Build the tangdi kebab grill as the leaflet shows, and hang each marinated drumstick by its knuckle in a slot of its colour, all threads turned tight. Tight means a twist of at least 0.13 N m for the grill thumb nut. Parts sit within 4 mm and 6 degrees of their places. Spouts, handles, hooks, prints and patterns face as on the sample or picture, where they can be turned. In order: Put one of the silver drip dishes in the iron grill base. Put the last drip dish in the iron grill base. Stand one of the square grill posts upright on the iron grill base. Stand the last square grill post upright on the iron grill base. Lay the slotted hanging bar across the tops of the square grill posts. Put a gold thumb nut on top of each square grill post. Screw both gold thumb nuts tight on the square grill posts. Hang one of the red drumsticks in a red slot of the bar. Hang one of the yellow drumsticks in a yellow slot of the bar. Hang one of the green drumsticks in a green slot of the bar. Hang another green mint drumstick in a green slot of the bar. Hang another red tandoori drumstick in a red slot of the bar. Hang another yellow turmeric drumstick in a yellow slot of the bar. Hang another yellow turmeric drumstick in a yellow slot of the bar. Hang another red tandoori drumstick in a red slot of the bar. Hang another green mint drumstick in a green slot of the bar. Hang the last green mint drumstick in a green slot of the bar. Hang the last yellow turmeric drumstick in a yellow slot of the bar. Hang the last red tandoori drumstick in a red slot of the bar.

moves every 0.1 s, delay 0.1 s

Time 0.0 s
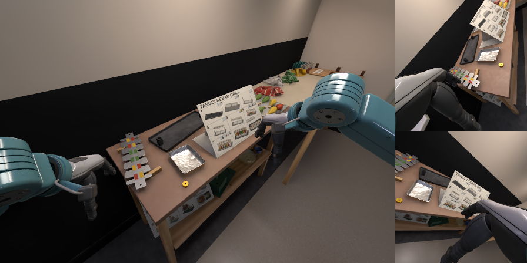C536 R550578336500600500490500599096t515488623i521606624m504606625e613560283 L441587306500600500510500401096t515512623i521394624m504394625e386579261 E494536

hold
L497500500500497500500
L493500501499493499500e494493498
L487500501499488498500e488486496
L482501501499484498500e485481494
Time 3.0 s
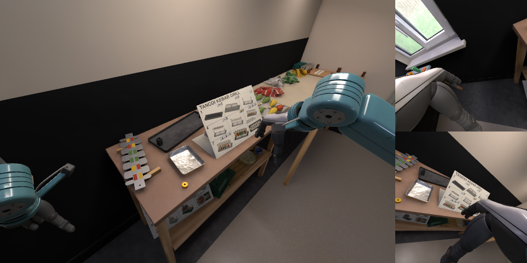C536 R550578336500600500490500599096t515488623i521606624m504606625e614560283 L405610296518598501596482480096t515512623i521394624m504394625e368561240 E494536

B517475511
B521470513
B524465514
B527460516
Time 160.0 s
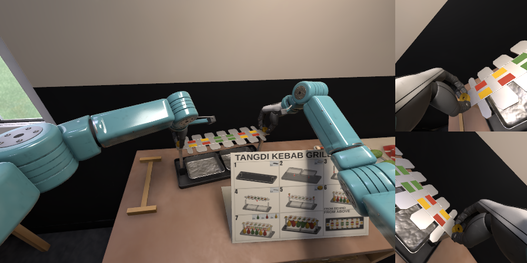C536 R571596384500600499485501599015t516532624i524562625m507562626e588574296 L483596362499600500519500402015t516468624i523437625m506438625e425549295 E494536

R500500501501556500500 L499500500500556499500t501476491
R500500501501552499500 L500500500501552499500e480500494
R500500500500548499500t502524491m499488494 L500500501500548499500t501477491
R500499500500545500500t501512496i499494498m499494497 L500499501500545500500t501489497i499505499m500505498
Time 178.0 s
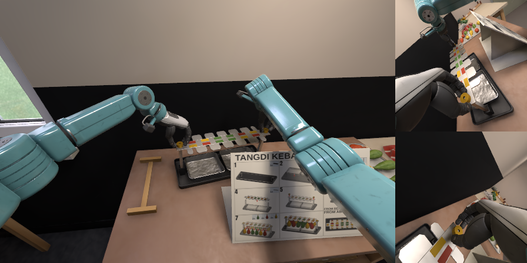C536 R570596385500600500584500554025t514527624i524567625m506567626e573569303 L482596362499600499419499442026t516474624i524433626m506433625e417550293 E494536

R500500500500456501500t501500500 L501500499500456499500t499500500m500499500e497505499
R500501500499453501500i500501500 L501499500500452500500
R500501500499448501500t501499500 L501500501500448500500
R500500501500445501500 L500499501501444500500
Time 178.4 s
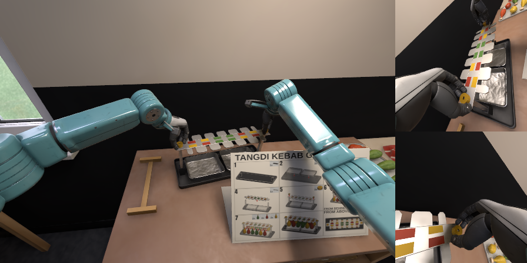C536 R570596385501600499533501594026t515526624i524567625m506568626e587573297 L482596361499600499471499404027t515474624i524433626m506432625e419551293 E494536

R501500500500443501500t500501500m500499499 L500500501501442500500i500501500
R501500501500445502500t500505500i500496500m500494499 L500500501500444500500t500495500i500506500m500505500
R500499501500449502500m500495500 L500500500500449500500
R499499501500457501500t500505500i500496500m500496500 L500500499500456501500t500495500i500506500m500505500e549491501
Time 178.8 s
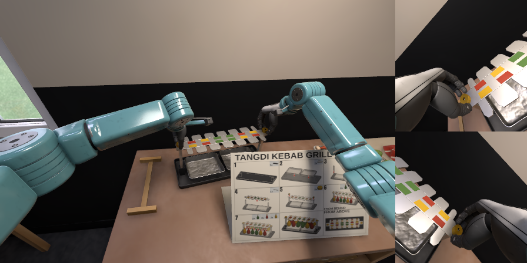C536 R571596385500600499456501590022t515528624i524566625m506565625e590567298 L482596362501600500548500412022t515472624i524436626m506434625e437551296 E494536

R499499500501474500500t500499500i500496500m500501500 L500500499500473501500t500501500i499502500m500505500
R500500500501490500500t500506498i499497499m500498499 Lt501494499i499504499m500502499
R500500500500498500500t501516495i499493498m500493497 Lt502484495i498508497m499506497
Rt502523492i498491497m499490496 Lt504474490i498512495m499509495
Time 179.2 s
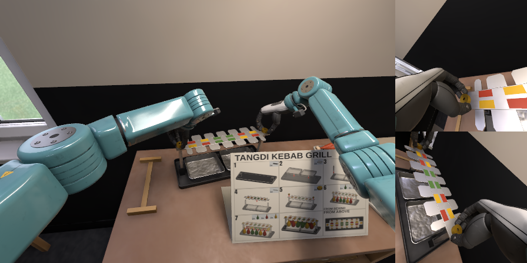C536 R571596385500600500430500571019t515529624i524563625m506563625e587562301 L482596362500600500573500432018t514471625i524438626m507438625e445549296 E494536

Rt502517495i499493498m499493497 Lt504474490i498513495m499510495
Rt502517495i499492497m499492497 Li498514495m500511495
Ri499491497m500492497 Lt503476491
R500500500500512500500t501516495 L500500500500512500500
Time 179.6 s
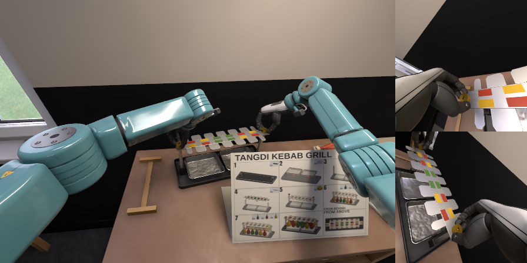C536 R570596385500600500430500571016t515532624i524563625m506562625e587562301 L482597362500600500573500432015t515468624i525439625m506438625e445549296 E494536

R500500500500531500500 L500500500499531500500e464498501
R500500499500546499500t501518494i498490497m500491497 L499500500499546500500
R499500499500553499500t502521493i498489497m500490496e503523490 L499500500500553499500
R500500500500556500500t503523491i498488496m500489495 L500500500500556499500
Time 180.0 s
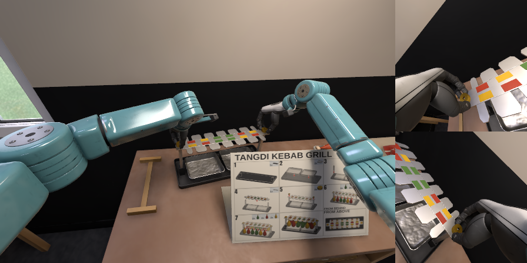C536 R571596385501600499470501595016t515532624i524563625m506562625e591571296 L482596362499600500534500406015t515468624i525439625m506438625e428548295 E494536

R500500501501557500500 L500500499500557499500
R500499501501555500500 L500500500500555500500e472502492
R499499500500551500500t503523491i497488496 L499500501500551499500
R499499500500548500500t502520493i497490497m499491496 L499500501500547499500t502479492i497512496m499509496
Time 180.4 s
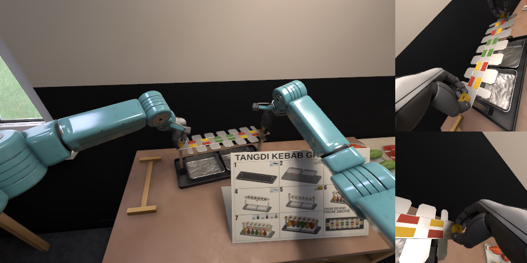C536 R571596385500600500546500589015t515532624i525563625m507562625e582572299 L482596361499600500457499410015t515468624i525439625m506438624e416550292 E494536

R499499500500545499500t501509498i499496499m500496499 L500500500500544499500t501491498i499505499m500504499
R499499500500542499500t500499500i501500500m500501500 L501500500500542500500t500501500i500499500m500499500
R500499500499539500500i501501500 L500500501500539500500t500501500
R499500499499527500500t500499500i500502500m500502500 L501500500500528500500t500501500i500498500m500498500
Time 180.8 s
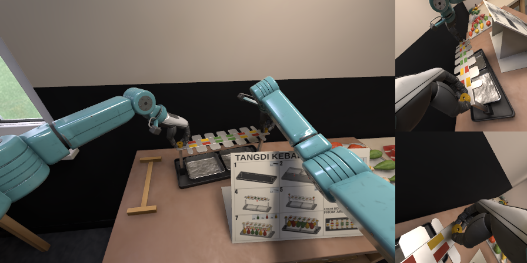C536 R571596385500600500592500538019t514529624i525564625m506563625e566563306 L482596362500600499410500457019t515471624i525437626m506437625e422553294 E494536

Rt501499500i500503500m500502500 Lt500501500i500498500m500498500
R499500499500489500500t501498500i500503500m500503500 L500499499501490501500t499503500i500496500m500496500e488496498
R500500500500471500500t501497500e526532489 L500499500501471501500t499504500
R501501499500462500500t500498500i500501500 L500500500500461500500i500498500m500499500
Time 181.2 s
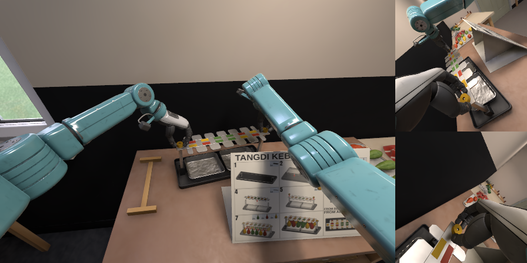C536 R570596385500600500589500546024t515528624i525567625m506566625e567566305 L482596362499600500414499450025t515473624i525434626m506433625e420552293 E494536

R501500499500459500500m500501500 L501500499500458499500t500501500i500499500m500499500
R501500500500456500500t500499500i499500500m500501500 L501500499500457499500i499499500e494503498
R501500500500453501500 L500500500500453500500e506510501
R500500500499449501500 L500500501500448500500
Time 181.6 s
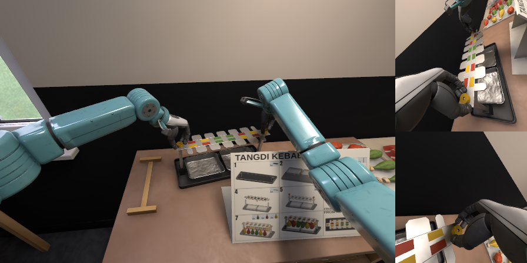C536 R570596385501600500552500585026t515527624i525567625m506567625e581575298 L482596361500600499451499413027t515474624i525433626m506433625e417552293 E494536

R500500500499446501500 L500499501501445500500
R500500501500444501500 L501499501501443500500
R501500501500445502500t500505500i500495500m500495500 L500500501500444500500t500495500i500506500m500504501e548495508
R501500501500448502500 L500500500500448500500
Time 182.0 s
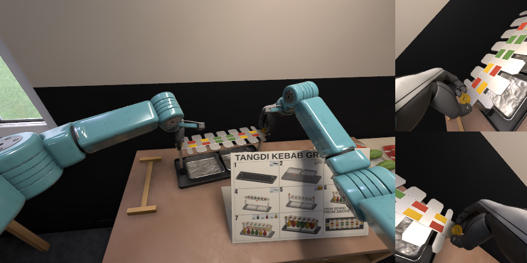C536 R570596384501600499477501597026t515526624i524567625m506567625e589572296 L483596362501600500527500404027t515474624i524432626m506433625e431551296 E494536

R500499500500454501500i500495500m500495500 L500500499500453501500t500495500i500506500m500504500e551490502
R498499500500470500500t500499500i499500500m500495500 L500501498499469501500t500498500i500504500m500506500
R499500500500487500500t500503499i499498499m500499499 Lt501496499i499503499m500503499
Rt501513496i499493498m500495497 L499500500500498500500t502486496i499507498m500507497
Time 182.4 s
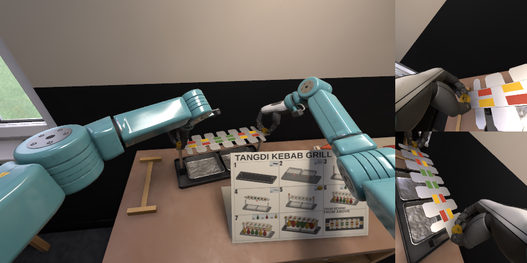C536 R570596385500600499430500571019t516528624i524564625m506562626e586563301 L482596361500600500573500432018t514471625i524438626m506437626e445549296 E494536

Rt501520494i499490497m499494497 Lt503477492i498510496m499509495
Rm499493497 L500500500t502481494i498508497m499508496
Li498509497m499509497
R500499500i498491497m500492497
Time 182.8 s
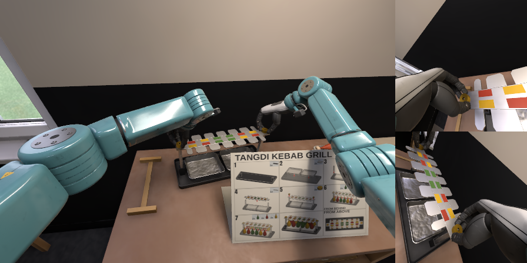C536 R570596385500600499430501571016t515531624i524562625m506562625e586563301 L482596361500600500573500432016t514469624i524439625m506438625e445549296 E494536

R500499500500509500500t502518494i498490497 L500500500500509500500m500508497
R500499500500528500500t502519494 L500500500500527500500e468498501
R500500500500543499500m500491497 L499500500500543500500
R500500500501551499500t502521492i498489496m500491496 L499500499499551500500t502481494i498510497m500509496
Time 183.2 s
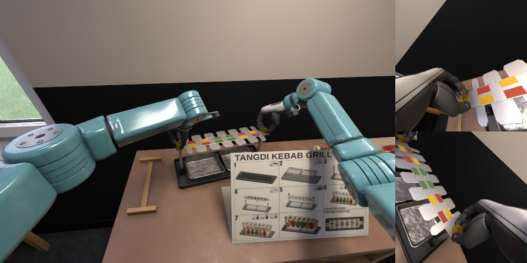C536 R570596385501600499458501591016t515532624i524562625m506562625e589570297 L482596362500600500546500411016t515469624i524439625m506438625e434549296 E494536

R499500500501555500500t502523491i498487496m500489495 L500500500499555500500t503478492i498511496m500510495e452503492
R500499500501557500500t502524491 L500500500500557499500t503476491i498513496m500511495
R499499500500556500500m499489495 L500500500500556499500t503475490i498513495
R499499501500552500500 L499500500500552499500e480500494
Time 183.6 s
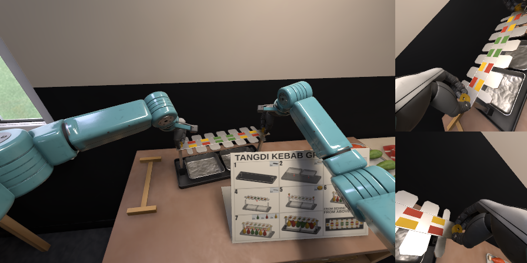C536 R570596385500600500535500594015t515532624i524562625m507562625e584575297 L483596361499600499469499405015t515469624i524439625m506438625e418550293 E494536

R500499501500548500500t503523492i498488496 L499499501500548499500t502476491
R500499500500546499500t502511497i499494498m500495498 L499499501500545499500t501488497i499506498m500505498
R500499499500544499500t501500500i500501500m501500500 L500499501500543499500t500501500i500500501m500501500
R499499500500541499500t500499500m501501500 L500500500500541500500t500501500i500499500m500499500
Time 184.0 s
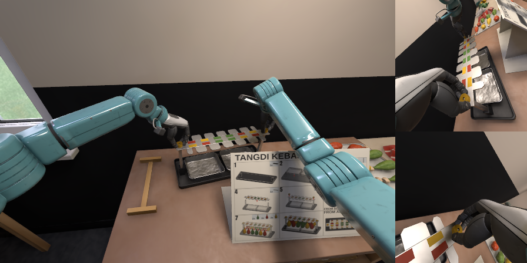C536 R571596385500600500585500552017t515531624i524562625m506562625e569568304 L482596361500600499418500443017t515470624i525439626m506438625e419552293 E494536

R499499499500529500500t500499500i500502500m500502500 L501500500501530500500t500501500i500498500m500498500
R499499499500514500500t500499500i500502500m500502500 L500500500501515500500t500501499i500498499m500498499
R500500500500492500500t501497500i500503500m500503500 L499500500500492501500t500503500i500497500m500497500
R500500500500472500500t501496500i500504500m500503500 L500500500500473501500t500504500i500496500m500496500e477495495
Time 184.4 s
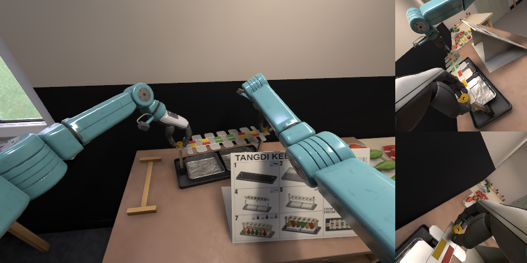C536 R570596385500600500594500533022t514528624i524565626m507565625e563562306 L482596362500600500407500462022t515472624i525436625m506435625e423553294 E494536

R501501499499462500500t500497500i500503500 L500500499500462500500t500502500i500496500
R501500499499458500500t500499500e539524485 L500500499500458500500i499497500e482495494
R500500500500456500500m500501500 L500499500500456500500e493503497
R500501500500454501500 L501500500500454499500
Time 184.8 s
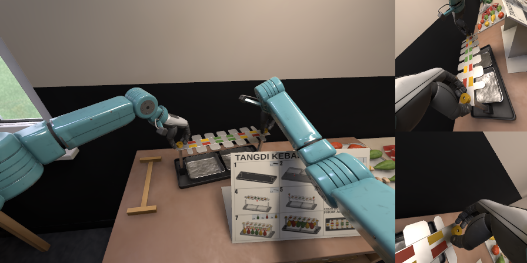C536 R570596385501600500560500580027t515526624i524568626m507567625e578573300 L482596361499600499443499418027t515474624i524432625m506432625e416551292 E494536

R500501500500450501500 L501500500500449499500
R501500500500446501500i499500500 L500499501500445500500
R501500500499443501500 L501499501500443500500
R501500501499444502500t500505500i500495500m500495500 L501500501501444501500t500497501i500505500m500504500
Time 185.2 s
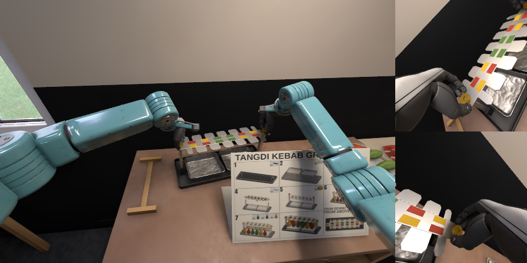C536 R570596384501600499489501599027t515526624i524568626m507568625e589573296 L482596362501600499515499401027t515474624i524432626m506432625e425551295 E494536

R500499501500448502500 L500500500500447501500t500496501m500505500e551495505
R500499501501453501500t500505500i500494500m500495500 L500501499500452501500t500496500i500506500m500505500e551489502
R499499500501468501500t500505500i500494500 L500500499500468501500t500494500i500506500m500505500
R499500500500486500500t500502499i499498499m500498499 L500500500500486500500t500499500i500501500m500505500
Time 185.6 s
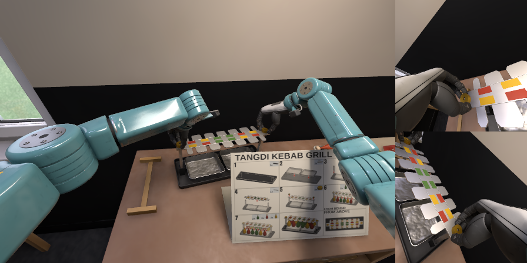C536 R570596385500600500432500573019t515529625i524563626m507563626e587564300 L482596361500600500572500430019t514471625i524437626m506437626e444548296 E494536

Rt501512496i499494498m499494497 L499500500t501492498i499504499m500503499
Rt502522492i498490496m499490495 L499500500500500500500t503481494i499508497m500507496
Rt503526490i498488496m499488495 Lt503475491i498511496m499509495
Lt503478492
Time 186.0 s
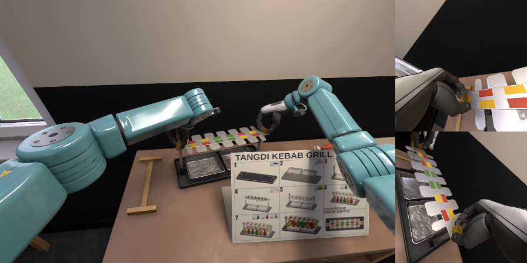C536 R570596384500600499430501571015t515532624i524562625m506562625e586563301 L482596361500600500573500432016t515469624i524438626m506438625e445548296 E494536

Rt502524491i498487495 Lt503477492i498512496m499511496
Li498513496
R500499500500507500500 L500500500500507500500t503477491i498514495m500511495
R500499500500525500500 L500500500500525500500t503476491e470497501
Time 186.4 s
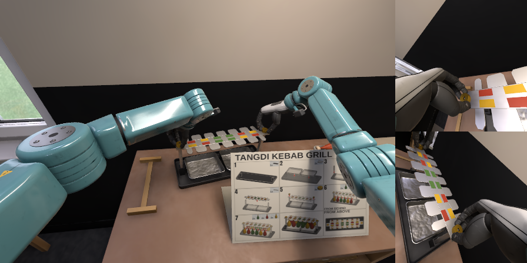C536 R570596385500600500433501574015t515532624i524561625m506562625e587564300 L482596361500600500571500430015t515469624i524438626m505439625e444548296 E494536

R500499500500542500500 L500500500500542500500
R500499499500551500500 L499500499500551500500t502474490i497514495m500511495
R500499500500555500500 L500500499499555499500
R500500500501557500500 L500500500499557499500e458502491
